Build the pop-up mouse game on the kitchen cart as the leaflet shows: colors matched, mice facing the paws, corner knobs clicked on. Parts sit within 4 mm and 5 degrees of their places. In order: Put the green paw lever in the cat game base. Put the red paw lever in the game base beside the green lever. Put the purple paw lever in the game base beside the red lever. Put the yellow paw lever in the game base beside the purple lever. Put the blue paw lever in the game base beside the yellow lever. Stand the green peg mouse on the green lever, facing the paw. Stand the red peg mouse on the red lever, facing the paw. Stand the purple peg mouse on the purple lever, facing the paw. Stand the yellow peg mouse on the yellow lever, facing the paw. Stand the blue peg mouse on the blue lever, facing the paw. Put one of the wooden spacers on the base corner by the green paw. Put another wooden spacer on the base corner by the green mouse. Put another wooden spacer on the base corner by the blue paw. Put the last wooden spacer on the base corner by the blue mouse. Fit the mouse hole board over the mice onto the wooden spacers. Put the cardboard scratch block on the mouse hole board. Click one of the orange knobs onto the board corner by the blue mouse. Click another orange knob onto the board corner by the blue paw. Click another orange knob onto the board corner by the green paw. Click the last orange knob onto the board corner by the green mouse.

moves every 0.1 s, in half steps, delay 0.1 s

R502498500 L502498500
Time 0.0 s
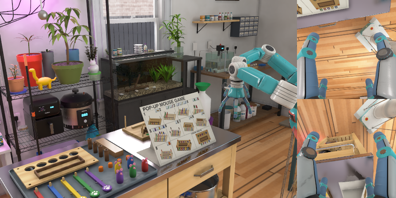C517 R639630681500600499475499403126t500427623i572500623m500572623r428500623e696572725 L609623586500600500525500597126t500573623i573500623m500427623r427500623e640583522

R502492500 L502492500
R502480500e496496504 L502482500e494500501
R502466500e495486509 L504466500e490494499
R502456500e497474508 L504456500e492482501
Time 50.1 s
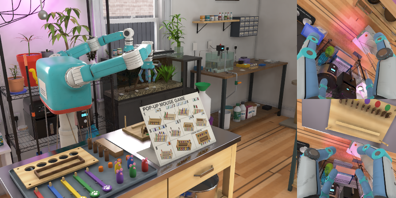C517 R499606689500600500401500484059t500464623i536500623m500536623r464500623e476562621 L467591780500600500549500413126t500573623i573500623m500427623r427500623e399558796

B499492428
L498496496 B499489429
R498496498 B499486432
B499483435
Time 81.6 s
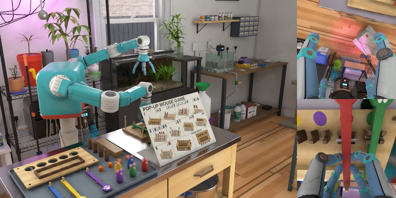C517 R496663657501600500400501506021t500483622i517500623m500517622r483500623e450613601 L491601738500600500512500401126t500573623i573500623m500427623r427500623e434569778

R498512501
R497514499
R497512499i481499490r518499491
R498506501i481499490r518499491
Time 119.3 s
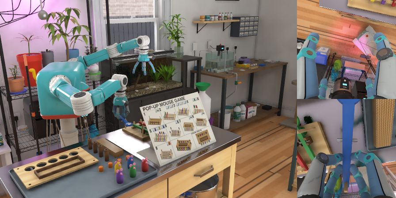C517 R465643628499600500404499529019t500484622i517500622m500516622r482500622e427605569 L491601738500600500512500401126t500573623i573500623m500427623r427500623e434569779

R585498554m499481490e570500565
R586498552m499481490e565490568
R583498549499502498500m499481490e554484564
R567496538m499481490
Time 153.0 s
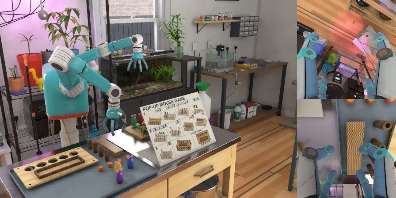C517 R457649585500600501401499510065t500460623i539500623m500539623r460500623e401552571 L479602766500600500536500407126t500573623i573500623m500427623r427500623e414569792

R517504395497502499500e503514489
R517502395
R517502395
R518504396
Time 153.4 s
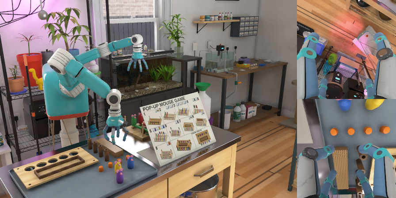C517 R460650565500600501401500511065t500460623i539500623m500539623r460500623e402555569 L479601766500600500536500407126t500573623i573500623m500427623r427500623e414569792

R519504394
R519504394
R517504395
R517506395
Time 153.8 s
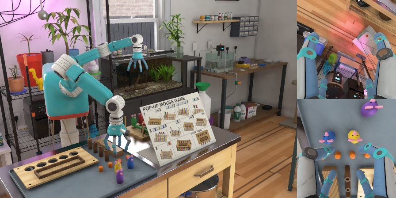C517 R465651539500600501401500511065t500460623i539500623m500539623r460500623e410564565 L479601766500600500536500407126t500573623i573500623m500427623r427500623e414569792

R518508399
R514516417
R510522440
R503514469
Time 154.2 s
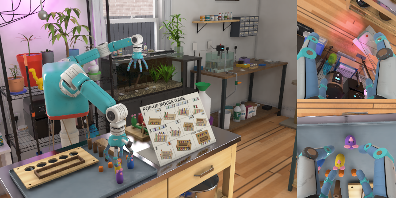C517 R469655519500600501401500511065t500460623i539500623m500539623r460500623e420575563 L479601766500600500536500407126t500573623i573500623m500427623r427500623e414569792

R499504489
hold
hold
R500496500498500501500
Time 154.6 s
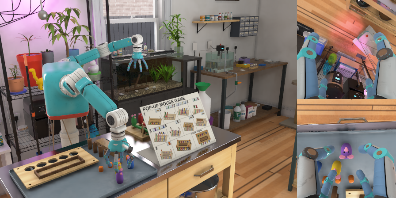C517 R469656516500600501401500511065t500460623i539500623m500539623r460500623e421576563 L479601766500600500536500407126t500573623i573500623m500427623r427500623e414569792

hold
R498502501t500505500i495500500m500495500r505500500
R498512501502498499500
R498520501i495500500m500495500
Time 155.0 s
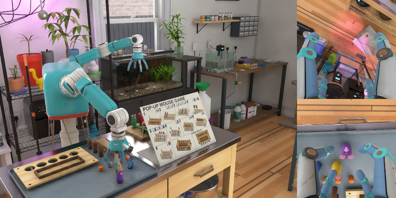C517 R470657517500600500401500511061t500463623i538500623m500538623r462500623e421576563 L479601766500600500536500407126t500573623i573500623m500427623r427500623e414569792

R498520501500496500500t500504500i495500500m500495500r505500500
R498518501t500504500i495500500m500495500r504500500
R498518501t500504500i495500500m500495500r505500500
R498520501500498500500t500504500i495500500m500495500r504500500
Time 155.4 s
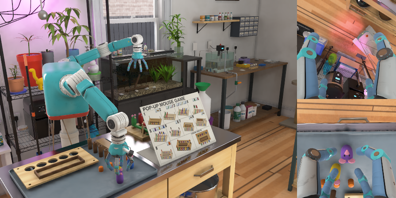C517 R470662517500600500400500509051t500468623i532500623m500532623r467500623e423578562 L479601766500600500536500407126t500573623i573500623m500427623r427500623e414569792

R499520498t500504500i495500500m500495500r504500500
R499518498t500504500i495500500m500495500r504500500
R498518501t500504500i495500500m500495500r504500500
R498514501t500504500i495500500m500495500r504500500
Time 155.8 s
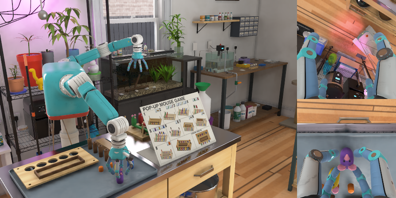C517 R470666517500600500400500508040t500473623i526500623m500526623r472500623e424581562 L479601766500600500536500407126t500573623i573500623m500427623r427500623e414569792

Rt500504500i495500500m500495500r504500500
Rt500504500i495500500m500495500r504500500
Rt500504500i495500500m500495500r504500500
Rt500504500i495500500m500495500r504500500
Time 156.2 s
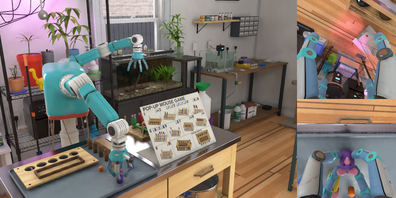C517 R470668517500600500400500508030t500477623i521500623m500521623r476500623e424581562 L479601766500600500536500407126t500573623i573500623m500427623r427500623e414569792

Rt500504500i495500500m500495500r504500500
Rt500499500i500500499m500500499r504500500
Rt500502499i496500498m500495498r503500499
Rt500508496i488500494m500488494r510500495
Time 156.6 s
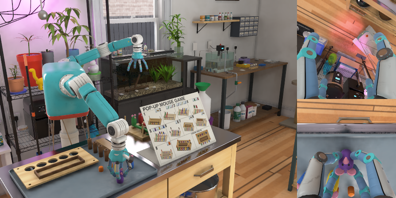C517 R469668517500600500400500508027t500479623i519500624m500520624r479500623e424581562 L479601766500600500536500407126t500573623i573500623m500427623r427500623e414569792

Rt500511496i484500493m500484493r513500494
R500494500t500510496
R498490501
R497472499
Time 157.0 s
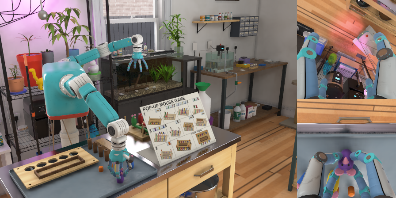C517 R470667517500600500400500508024t500480623i518500623m500518623r480500623e424581562 L479601766500600500536500407126t500573623i573500623m500427623r427500623e414569792

R500450500
R499428507
R496414518
R491420542
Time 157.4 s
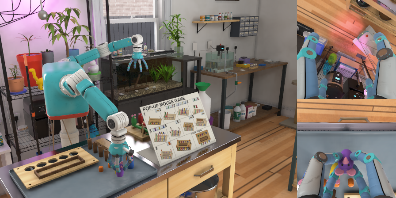C517 R469656518500600500400500508024t500480623i518500623m500518623r480500623e419573563 L479601766500600500536500407126t500573623i573500623m500427623r427500623e414569792

R485442572e440444508
R482466592
R480482600
R478490601
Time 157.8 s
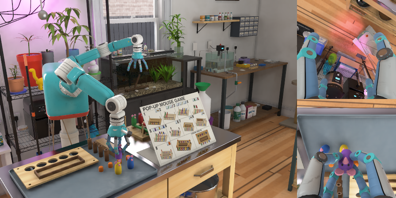C517 R467645532500600500400500508024t500480623i518500623m500518623r480500623e409564565 L479601766500600500536500407126t500573623i573500623m500427623r427500623e414569792

R481492602t500510496i485500493r514500494
R481492602t500509496i486500494r513500495
R479494603502498499500
R479494603
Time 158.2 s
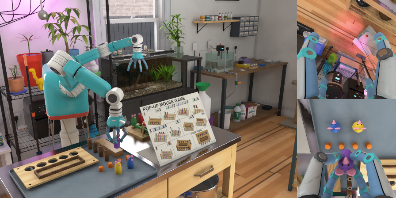C517 R462644557500600500400500508024t500480623i518500623m500518623r480500623e400553570 L479601766500600500536500407126t500573623i573500623m500427623r427500623e414569792

R478492601e482482512
R480492600
R480492600
R481492602
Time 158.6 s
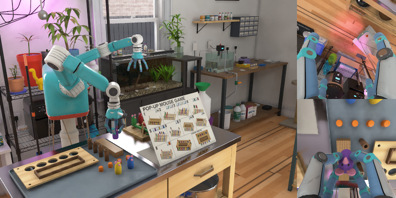C517 R458643580500600500400500507024t500480623i518500623m500518623r480500623e397549573 L479601766500600500536500407126t500573623i573500623m500427623r427500623e414569792

R486492603
R500490600
R516488596503498501500
R533486594
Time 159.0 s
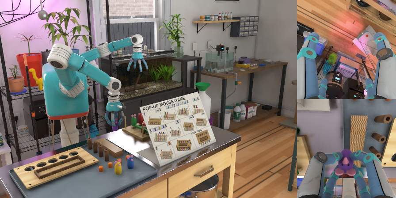C517 R456641599500600499400500507024t500480623i518500623m500518623r480500623e401549573 L479601766500600500536500407126t500573623i573500623m500427623r427500623e414569792

R546486591
R550488587
R547490581
R546492580e615644498
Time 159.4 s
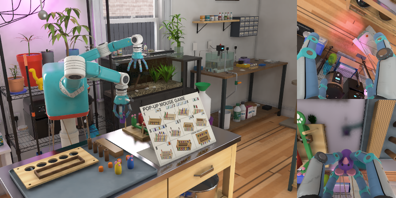C517 R466639622499600500400499506024t500480623i518500623m500518623r480500623e426574566 L479601766500600500536500407126t500573623i573500623m500427623r427500623e414569792

R546496584t500511495i484500493m501485493r514500493
R550496591499498498500t500509496i486500494m501486494r513500494
R551498593m501486494
R550498591m501486494
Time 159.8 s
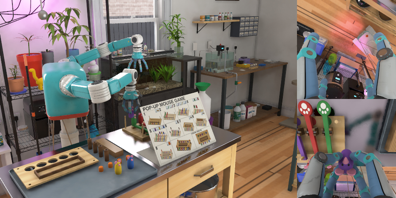C517 R476638638500600500400500506024t500481623i518500623m500518623r480500623e445593573 L479601766500600500536500407126t500573623i573500623m500427623r427500623e414569792

R547498590e573524588
R546500589t500510496i485500493m501486494e562506587
R548504588t500511494i483500491m501484492r515500492e552494581
R546514584t500513494i481500490m501482491r517500491e544500583
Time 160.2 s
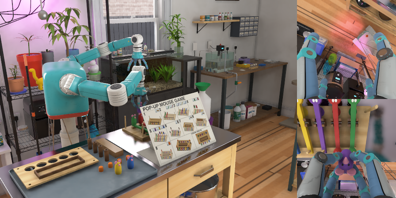C517 R489639661499600500400499506024t500481623i518500623m500518623r480500623e465600597 L479602766500600500536500407126t500573623i573500623m500427623r427500623e414569792

R541528575t500513493i480500489m501480489r518500490e533510573
R533546560m501480490e522526561
R516550533m501481490e509534534
R504540511t500513494m501481490e500522509
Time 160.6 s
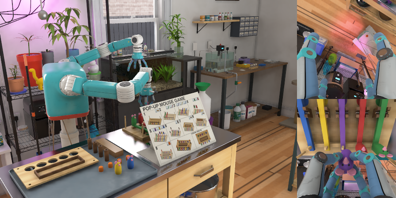C517 R497646676499600500400499506024t500481622i518500623m500518623r481500622e471604610 L479601766500600500536500407126t500573623i573500623m500427623r427500623e414568792

R497524499t500510495i484500492m501484492r514500493e498510496
Rt500509497i486500494m501486494r512500495e499504498
Rt500509496m501486494
Rm501486494
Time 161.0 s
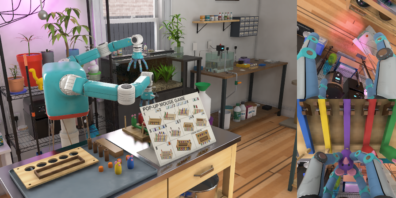C517 R498651676500600500400500506024t500480623i518500623m500518623r480500622e470606610 L479601766500600500536500407126t500573623i573500623m500427623r427500623e414569792

R496498497m501486494
R494500497499498498500m501486494
R494504497500498496500m501486494
R496508497m501486493
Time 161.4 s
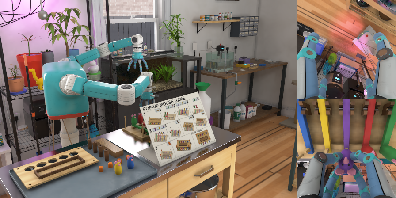C517 R497651676500600500400500505024t500481623i518500623m500518623r480500622e470606609 L479601766500600500536500407126t500573623i573500623m500427623r427500623e414569792

R497510499m501486493
R498510501m501486493
R498510501m501486494
R497510499m502486494
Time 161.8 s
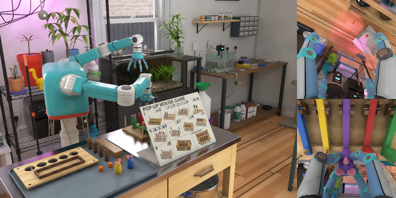C517 R497654676501600500400501505024t500481623i518500623m500518623r480500622e470608609 L479601766500600500536500407126t500573623i573500623m500427623r427500623e414569792

R497510499m502486494
R497510499m502486493
R499510498m502486493
R497506499m502486493
